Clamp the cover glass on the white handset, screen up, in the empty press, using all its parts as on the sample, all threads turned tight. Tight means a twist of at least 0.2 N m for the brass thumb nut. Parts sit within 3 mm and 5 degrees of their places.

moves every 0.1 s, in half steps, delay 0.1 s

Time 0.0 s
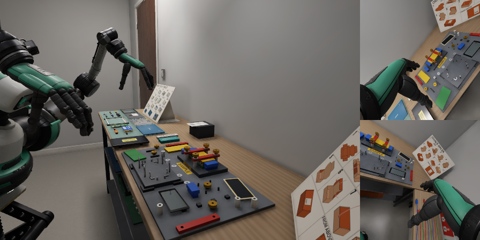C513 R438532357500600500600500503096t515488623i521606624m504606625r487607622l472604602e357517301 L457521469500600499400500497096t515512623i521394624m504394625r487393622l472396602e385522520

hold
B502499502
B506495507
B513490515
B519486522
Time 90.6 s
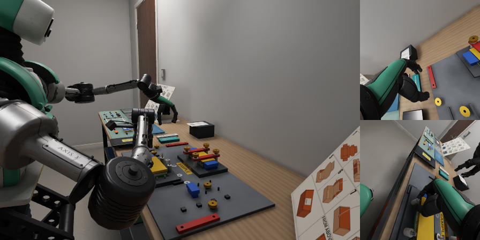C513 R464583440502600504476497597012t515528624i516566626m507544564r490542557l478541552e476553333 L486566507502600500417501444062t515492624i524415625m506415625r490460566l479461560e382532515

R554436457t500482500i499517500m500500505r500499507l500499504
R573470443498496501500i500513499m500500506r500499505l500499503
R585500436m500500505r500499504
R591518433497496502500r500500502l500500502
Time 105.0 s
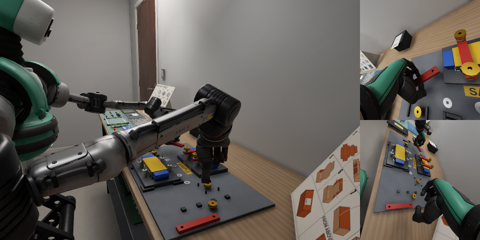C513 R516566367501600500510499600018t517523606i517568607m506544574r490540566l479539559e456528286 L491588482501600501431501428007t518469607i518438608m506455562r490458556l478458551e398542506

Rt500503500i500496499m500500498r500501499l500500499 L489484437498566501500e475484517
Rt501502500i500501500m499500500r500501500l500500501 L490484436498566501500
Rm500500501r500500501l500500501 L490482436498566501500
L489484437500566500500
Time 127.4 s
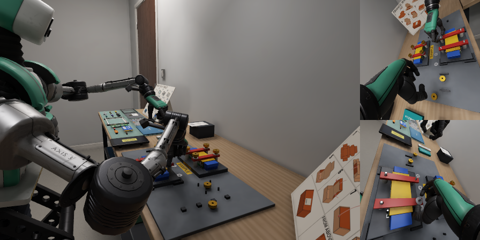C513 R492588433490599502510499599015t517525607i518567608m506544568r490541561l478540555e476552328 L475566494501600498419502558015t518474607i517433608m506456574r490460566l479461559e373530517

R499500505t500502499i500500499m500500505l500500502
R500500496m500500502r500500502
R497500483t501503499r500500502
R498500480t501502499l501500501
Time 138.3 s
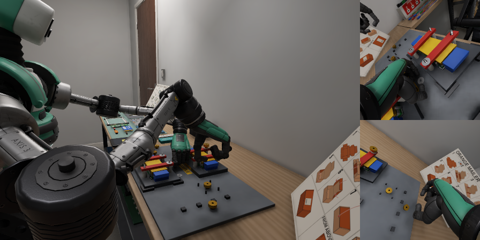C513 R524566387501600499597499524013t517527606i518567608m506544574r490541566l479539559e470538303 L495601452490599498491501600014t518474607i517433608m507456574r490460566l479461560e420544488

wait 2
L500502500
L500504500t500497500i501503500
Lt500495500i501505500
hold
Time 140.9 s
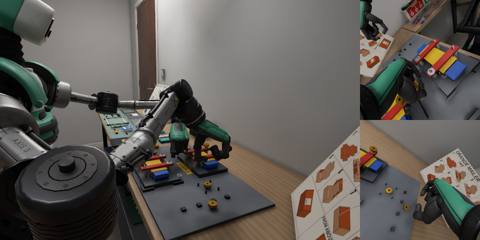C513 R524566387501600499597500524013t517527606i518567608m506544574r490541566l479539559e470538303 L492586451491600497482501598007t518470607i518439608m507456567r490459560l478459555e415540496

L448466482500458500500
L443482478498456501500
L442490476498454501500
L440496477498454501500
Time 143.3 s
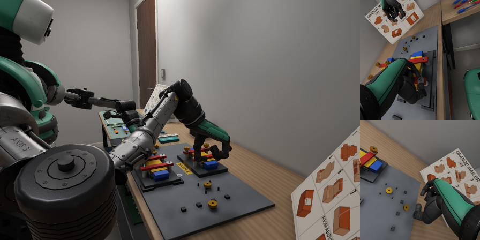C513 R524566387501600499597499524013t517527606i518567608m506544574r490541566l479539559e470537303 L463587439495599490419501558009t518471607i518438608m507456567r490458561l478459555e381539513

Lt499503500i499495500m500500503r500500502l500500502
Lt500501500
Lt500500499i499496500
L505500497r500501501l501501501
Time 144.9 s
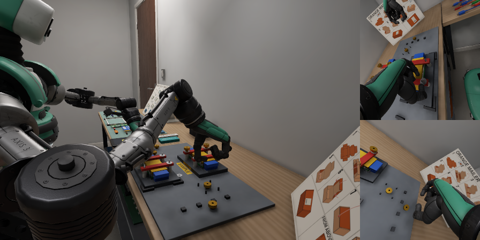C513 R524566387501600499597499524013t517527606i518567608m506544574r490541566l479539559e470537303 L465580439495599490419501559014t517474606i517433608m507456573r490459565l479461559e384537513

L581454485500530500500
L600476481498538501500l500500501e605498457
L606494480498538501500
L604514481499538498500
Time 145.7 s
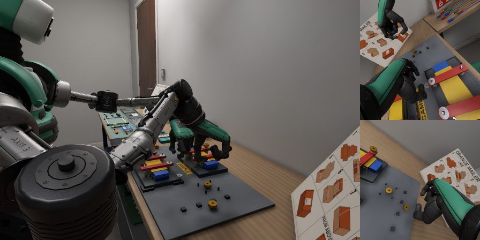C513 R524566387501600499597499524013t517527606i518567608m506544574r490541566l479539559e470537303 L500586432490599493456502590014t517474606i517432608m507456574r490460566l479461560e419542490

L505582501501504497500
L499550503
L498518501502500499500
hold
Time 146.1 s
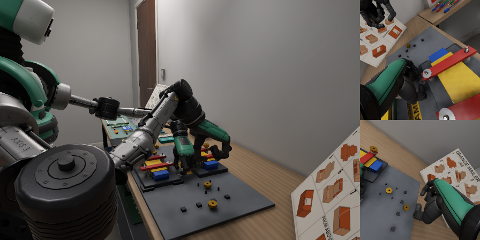C513 R524566387501600499597499524013t517527606i518567608m506544574r490541566l479539559e470537303 L501597433491599493458502591014t517474606i517432608m507456574r490460566l479461560e420546487

hold
L500510500
L498518501e503500501
L498520501501500502500
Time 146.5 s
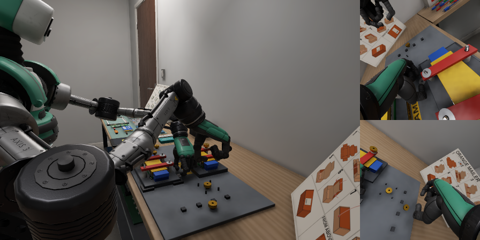C513 R524566387501600499597499524013t517527606i518567608m506544574r490541566l479539559e470537303 L501600432491599494458502591014t517474606i517432608m507456574r490460566l479461560e420546487

L501514502
L499508498
hold
hold
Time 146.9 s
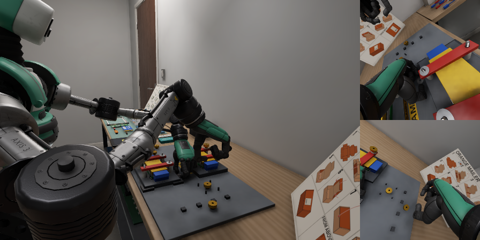C513 R524566387501600499597499524013t517527606i518567608m506544574r490541566l479539559e470537303 L501601433490599494458501591014t517474606i517432608m507456574r490460566l479461560e420547487

Lt501500500
hold
L500504500
Lt501497500i500503500
Lt500495500i500505500
hold
Li500505500
Li500505500
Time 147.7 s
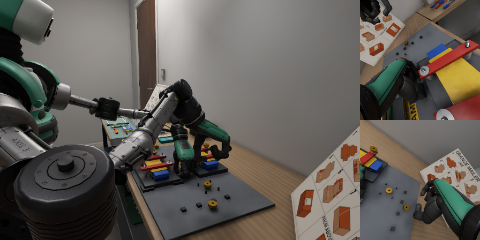C513 R524566387501600499597499524013t517527606i518567608m506544574r490541566l479539559e470537303 L501601433490599494458501591009t517471606i518437608m507456574r490460566l479461560e420547486

Lt500498500
Lt500501500i500501500
Lt500498499i500502499m500500498r500499498l500500498
Lm500500497r500500497
Lt501497499i501504499m500500497r500500497l501500497
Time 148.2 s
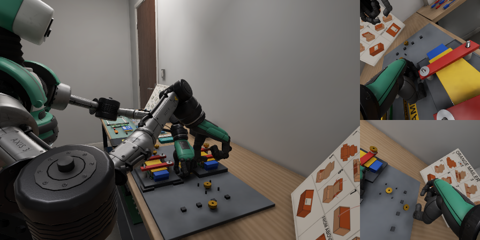C513 R524566387501600499597499524013t517527606i518567608m506544574r490541566l479539559e470537303 L501601433490599494458501591008t517470606i518438608m507456572r490460564l478461558e420547486

Lm500500497r500500497
Lm500500497r500500497l501499498
Lt500498499m500500497l500500498
hold
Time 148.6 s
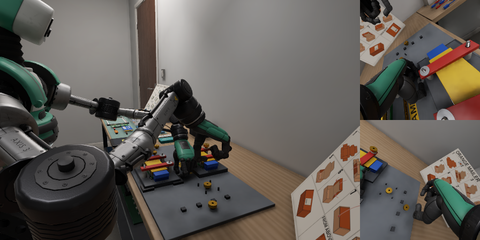C513 R524566387501600499597499524013t517527606i518567608m506544574r490541566l479539559e470537303 L501601433490599494458501591008t518470606i518438608m507456568r490460561l479460555e420547486

Rt500498504i499504506 Lm500500498r500499498l500499498
Rt500488514i497516515
Rt500475517i497530516
Rt499470513i499532509
Rt499474504
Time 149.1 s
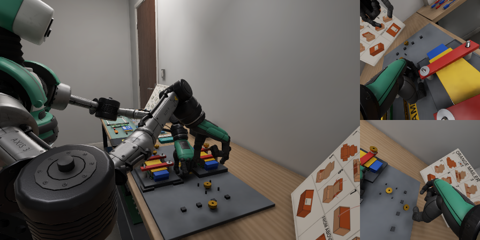C513 R524566387501600499597499524043t518509622i514591625m506544574r490541566l479539559e470537303 L501601433490599494458501591008t518470607i518438608m507456567r490459559l479459554e420547486

Rt498486499i501509499
Rt498493498
hold
Rt499505501i500498501
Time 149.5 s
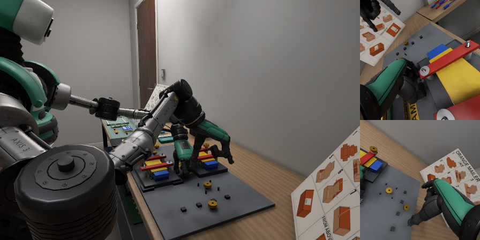C513 R524566387501600499597499524070t515489623i515605624m506544574r490541566l479539559e470537303 L501601433490599494458501591008t518470607i518438608m507456567r490459559l479459554e420547486

Rt500512501i500493501 L498500501
Rt500515501i500488501 L497494499
Rt500512500i500487501 L498486501
Rt500511500i500488500 L500476500
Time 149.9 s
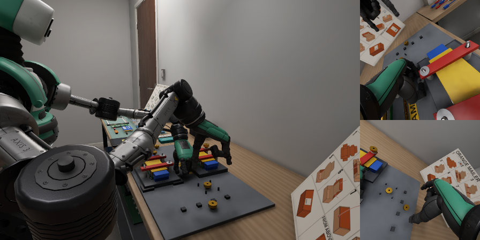C513 R524566387501600499597500524052t515502625i515594625m506544574r490541566l479539559e470537303 L501600433490599494458501591008t518470607i518438609m507456567r490459559l479459554e420546487

Rt500512500i500488500 L500456500
Rt500513500i500489500 L499434498
Rt500511500i500488500 L497412499500498500500
Rt500500499i500498500 L489402497500492500500
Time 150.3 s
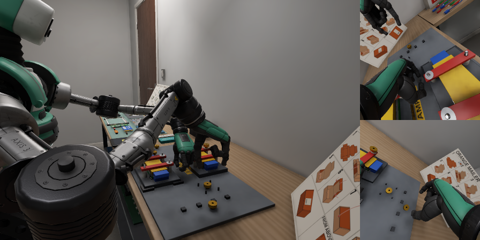C513 R524566387501600499597499524030t515516625i515580626m506544574r490541566l479539559e470537303 L501590433490599494458501591008t518470607i518438609m507456567r490459559l479459554e420542489

Rt500503499i500494499m500500498r500500498l500500498 L468414489500480500500e476464542
Rt500501500i500496500m499500500r500499500l500500501 L445438481500468500500
Rt500503500r500500501l500500501 L426474476500464500500
Rt500500501i500499500m500500501 L417504472498462501500
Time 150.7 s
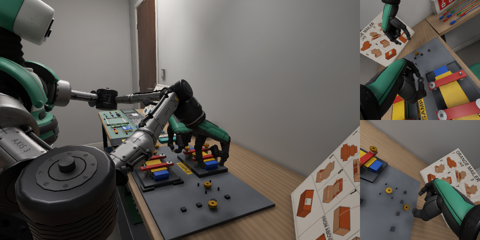C513 R524566387501600499597500524024t515519624i515573625m506544573r490540565l478539559e470538303 L493574430492599493444501583008t518470607i518438609m507456567r490459559l479459554e412536499

Rt500505499i500494499m500500499r500500499l500500499 L413522470498462501500
Rt500501500i500499500m500500501r501500500l501500500 L418530471498462501500
Rt500503500i500497500m501500500r500500499 L432536475498468501500
Rt500499500i500502500m500500501r500500501 L448542482498478501500
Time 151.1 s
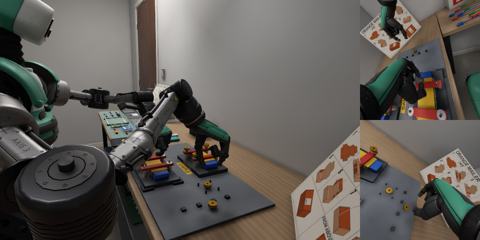C513 R524566387501600499597499524020t515522624i515571625m506543574r490540566l479539559e470538303 L475578424494599490423502564008t518470607i518438609m507456567r490459559l479459554e401539506

L471528489498488501500
L491510496500496500500
hold
hold
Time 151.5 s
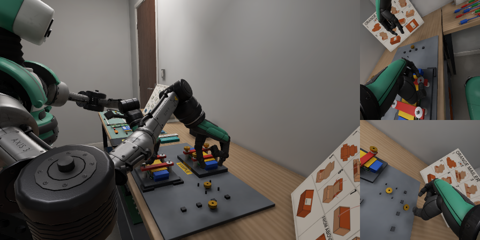C513 R524566387501600499597499524021t515521624i515572625m506543574r490540566l479539560e470538303 L470583422495599489419502558008t518470607i518438609m507456567r490459559l479459554e399541507

L500500500
L500502500499500503500
L502506499501500506500
L502510499
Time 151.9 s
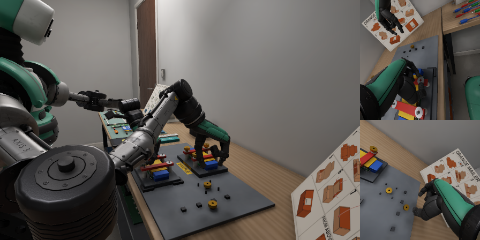C513 R524566387501600499597499524021t515521624i515572625m506543574r490540566l479539560e470538303 L470584422493599489419500558008t518470607i518438609m507456567r490459559l479459554e399541506

L502510499
L500512500
L500510500i500503498r500499500
L500510500t500499500i500501500
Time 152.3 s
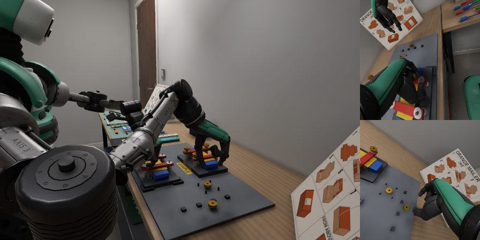C513 R524566387501600499597499524021t515521624i515572625m506543574r490540566l479539560e470538303 L470586422492599490419500558007t517470607i518439608m507456567r490459559l479459554e399542506

L499506498t500501500i500499500r500501500
L499504498t500502500i500498500r500501500
Lt500503501i500497500
Lt500503500i499495500m500500503r500500502l500500502
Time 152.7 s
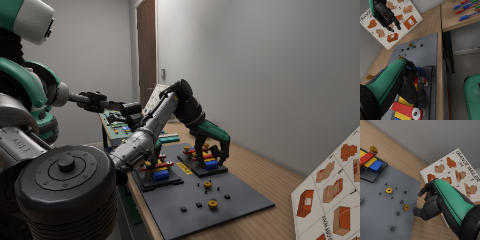C513 R524566387501600499597499524021t515521624i515572625m506543574r490540566l479539560e470538303 L470587422492599490419500558010t517471607i518437608m507456567r490460559l479459554e399542506

Lm500500505
Lm500500506
L505498497r500500502l500500502
L510498494
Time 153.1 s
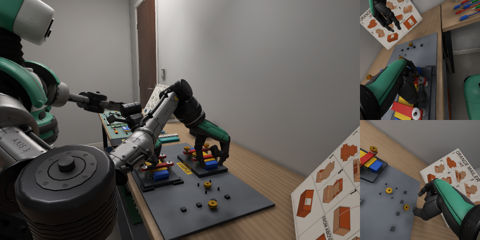C513 R524566387501600499597499524021t515521624i515572625m506543574r490540566l479539560e470538303 L471587422492599490419500558013t517473607i517433608m507456573r490460562l478459556e400542506

Lm499500501r500500502
Lt500499499i500500499r500500502l500500501
L491498505m500500501
L481500511t500498499r500500502l500501501
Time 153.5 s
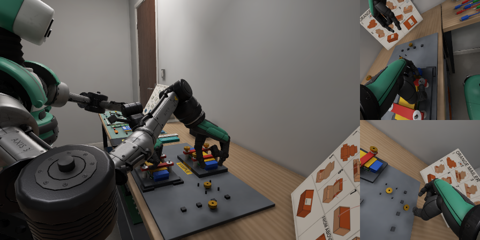C513 R524566387501600499597499524021t515521624i515572625m506543574r490540566l479539560e470538303 L470587422492599490419500558013t517473606i517433607m506456574r490460564l478459558e400542506

L484500509l501502502
hold
L503498498e506492499
R502504499 L508492498500498500500
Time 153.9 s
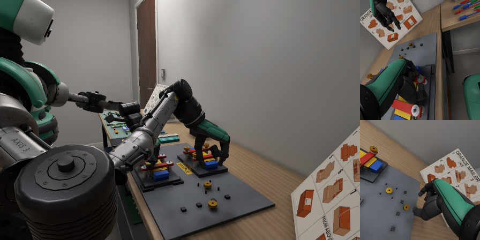C513 R524566387501600499597499524021t515521624i515572625m506543574r490540566l479539560e470538303 L469587423492599490419500558013t517472606i517433607m506456574r490460566l479461559e398541507

R503530494 L506476515500492500500
R505558488 L500464539502486499500
R504580486 L494464566503476501500
R505588488 L494472585504468500500
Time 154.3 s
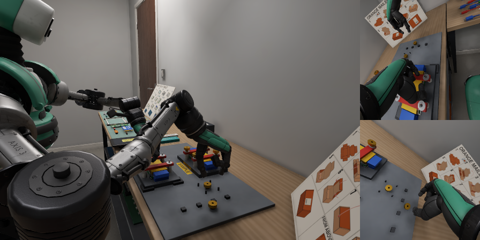C513 R525577385501600499597500524021t515521624i515572625m506543574r490540566l479539560e468540301 L470581430493599490413499550013t517472606i517433607m506456574r490460566l479461559e394538510

R503582494 L495478594504464500500
R501566497 L495482594504464500500
R500540500 L494484592504464500500
L494482592504464500500
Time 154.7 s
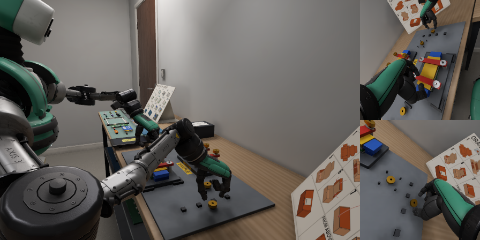C513 R525591384501600498597500524021t515521624i515572625m506543574r490540566l479539560e466544300 L469577450496600492403499525013t517472606i517433607m506456574r490460566l479461559e381534515

L492482593504464500500
L493482595504464500500e450474510
Re502492499 L495482594504466500500e454474508
L494482592504466500500
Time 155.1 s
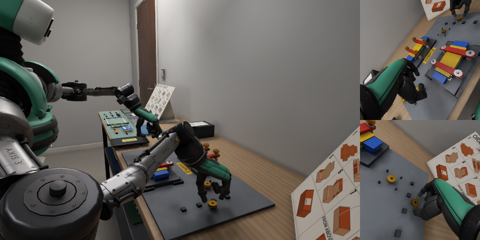C513 R525591384501600498597499524021t515521624i515572625m506543574r490540566l479539560e466543300 L468574470498600494400498499013t517472606i517433607m506456574r490460566l479461559e371529517

L494482592504464500500
L494484592504464500500
L495482591503464498500
L495482594503464498500
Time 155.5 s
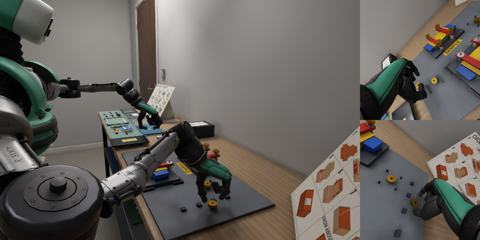C513 R525591384501600498597499524021t515521624i515572625m506543574r490540566l479539560e466543300 L467570490501600496404499473013t517472606i517433607m506456574r490460566l479461559e363526517

L494482592504464500500
L494482589504464500500
L496484584504468500500
L495486570503474501500
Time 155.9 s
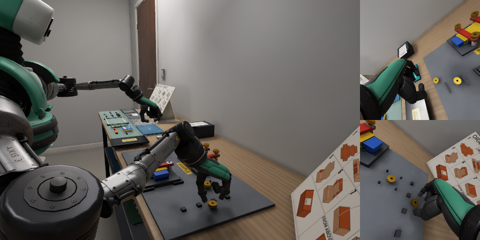C513 R525591384501600498597499524021t515521624i515572625m506543574r490540566l479539560e466543300 L466567509501600499413501450013t517472606i517433607m506456574r490460566l479461559e360525517

L496492541502484499500
hold
hold
hold
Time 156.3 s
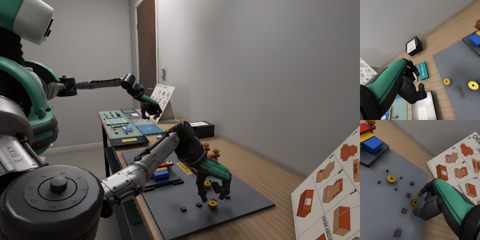C513 R525591384501600498597499524021t515521624i515572625m506543574r490540566l479539560e466543300 L466566514502600499417501444013t517472606i517433607m506456574r490460566l479461559e360524517

hold
R499512498
R499522498t500502500i500499500
R499526498t500504500i500496500
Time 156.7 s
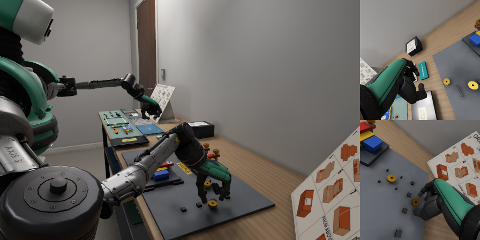C513 R525593384501600498597499524021t515522624i516572625m506543574r490540566l479539560e466543300 L466566514502600500417501444013t517472606i517433607m506456574r490460566l479461559e360524517

R500520500
R500512500t500503500
Rt500503500i500496500
hold
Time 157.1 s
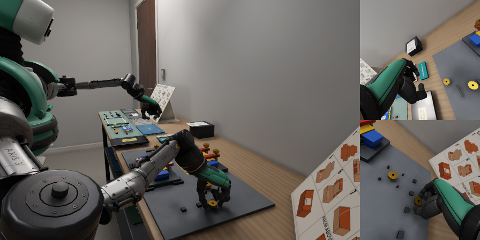C513 R525596384501600498597499524015t515526624i516568625m506543574r490540566l479539560e465544300 L466566514502600500417501444013t517472606i517433607m506456574r490460566l479461559e360524517

Rt500503500i500496500
Rt500503500i500496500
Rt500501500i500499500
Rt500505499i500495498m500500499r500500498l500500499
Rt501509498i501491497m500500497r500500497l500500497
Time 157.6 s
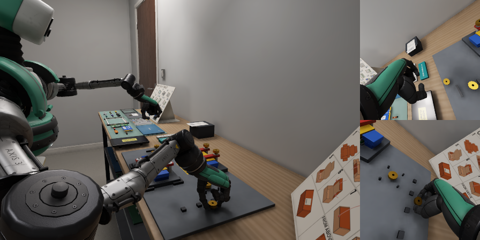C513 R525596384501600498597499524012t515527624i516565625m506543574r490540566l479539560e465544300 L466566514502600500417501444013t517472606i517433607m506456574r490460566l479461559e360524517

R500496500t501510497i501490497
R498470504t501511497m500500497r500500497l501500497
R491442512m500500497r500500497
R475434536i501490498m500500497l501501498
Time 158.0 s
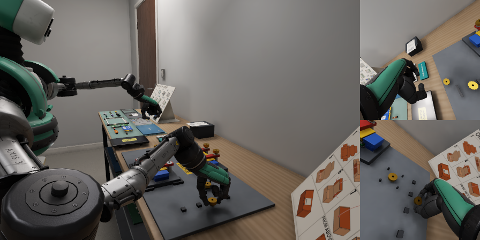C513 R524590385501600499597499524010t515529624i516564625m506544570r490540562l479539556e466543300 L466566514502600500417501444013t517472606i517433607m506456574r490460566l479461559e360524517

R458442559m500500497r500500497l500500498
R447456575
R444468582m500500497r500501497l500500498e534516566
R441476585e532516574
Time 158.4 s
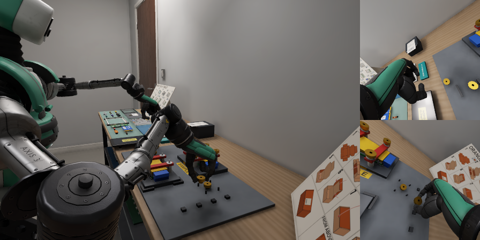C513 R514581400501600499597499524010t515529624i515564625m506544567r490540559l479539554e472546311 L466566514502600500417501444013t517472606i517433607m506456574r490460566l479461559e360525517

R443478584m500500497r500501498l500501498e529516581
R442478583
R442480583m500501498r499501498l500501499
R440480584
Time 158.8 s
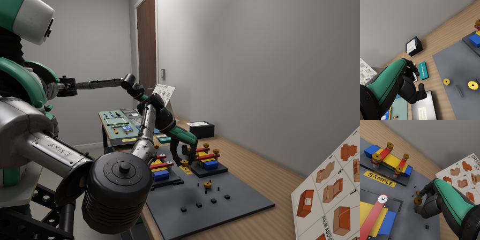C513 R502576417501600499597499524010t515529624i515564625m506544564r490541557l479541552e477549329 L466566514502600500417501444013t517472606i517433607m506456574r490460566l479461559e360525517

R444488582
R455510566t500508498i501492497m500501499r500502499l500501499
R468528544t500506499i501493498
R484524521t500503500i501496499m500500501r500501500
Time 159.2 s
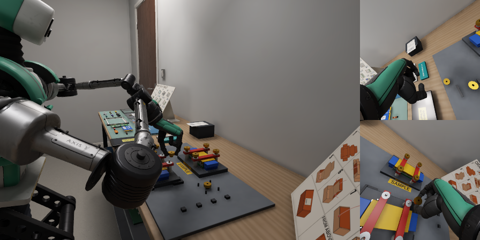C513 R492578432501600498597499524011t515528624i515564625m506545563r490543556l478542551e477552344 L466566514502600500417501444013t517472606i517433607m506456574r490460566l479461559e360525517

Rm500499502r500499502l501499502
Rm500499503r500499503
Ri500496499l501499502
Rt500506499i500495499m500500502
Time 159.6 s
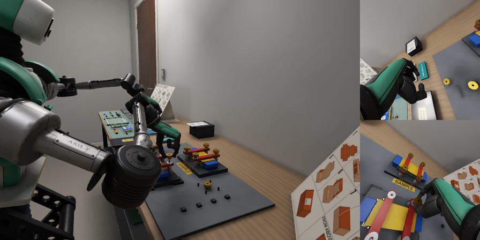C513 R492579432501600498597499524012t515527624i515565625m506544565r490542558l479541553e477552344 L466566514502600500417501444013t517472606i517433607m506456574r490460566l479461559e360525517

R499502498503498501500
R501504497
R501508497503500501500e501498490
R502508499 L500498500
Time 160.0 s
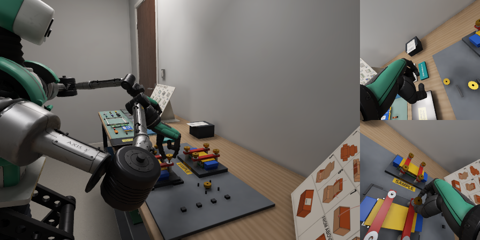C513 R492580432501600500597499525011t514528624i515565625m506544566r490542559l479541553e477553343 L466566514502600500417501444013t517472606i517433607m506456574r490460566l479461559e360525517

R500508500
R500508500t501503499i501496499r500500501l500500501
R500506500t500501500i500499500r500500501l500500501
Rt500499500i500501500r500500499l500500499
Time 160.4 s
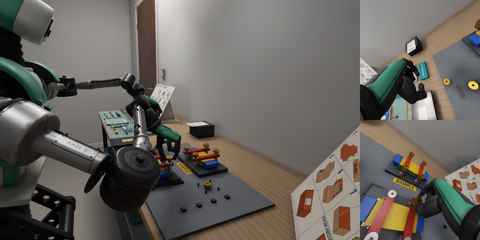C513 R492581432501600500597499525012t514527624i515565625m506544566r490542559l478541554e477553342 L466566514502600500417501444013t517472606i517433607m506456574r490460566l479461559e360525517

R500502500i500502500r500500499l500500499
Rt500499500i500502500
R500500500t500498500i500503500
Rt500498500
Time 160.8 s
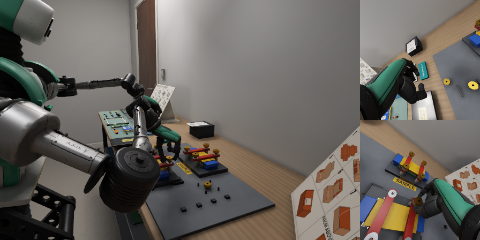C513 R492582432501600500597499525015t514526625i515567625m506544566r490542558l478540553e477553342 L466566514502600500417501444013t517472606i517433607m506456574r490460566l479461559e360525517

hold
Rt501499500m500500502r500499503l501499502
R506498510m500501503r500498503l501498503
R516496528m500501504r500497504l501498503
R529496534m500500502r500499503l500499502
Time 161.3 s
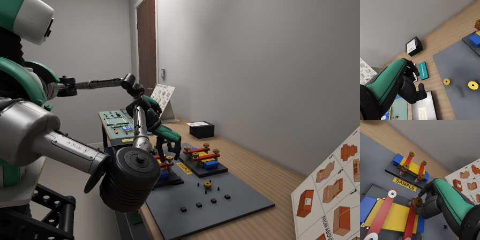C513 R493582434501600500597499525019t514523625i515569625m506545569r490540561l479539555e477553345 L466566514502600500417501444013t517472606i517433607m506456574r490460566l479461559e360525517

R541498522m500500502l500500502
R545498502t501507499m500500502
R539500480t498508499r500501502
R522500462t496507499l500501501
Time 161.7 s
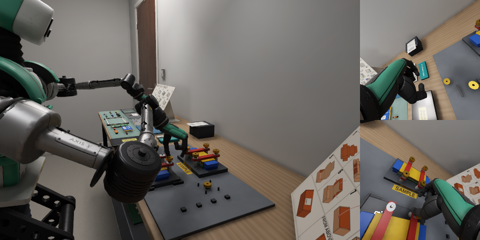C513 R500581437501600500597499525020t519522625i515569625m506545571r490540564l479538557e478551346 L465566515502600499417501444013t517472606i517433607m506456574r490460566l479461559e360525517

R497502455t494503499m500499501
R473502465t494500499
R459500485t496497500m500499501e499502487
R458500508t499494501
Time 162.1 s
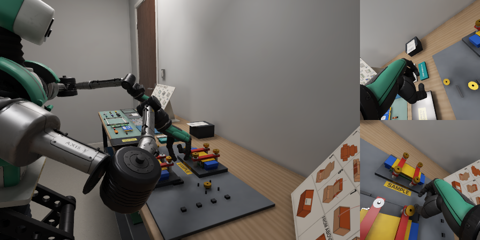C513 R499581430501600501597499524011t513530623i515569625m506544573r490541565l478539558e477552340 L466566514502600500417501444013t517472606i517433607m506456574r490460566l479461559e360525517

R470500527t501495501
R488500539t504494501
R512500540t508498501
R532500527t509503501
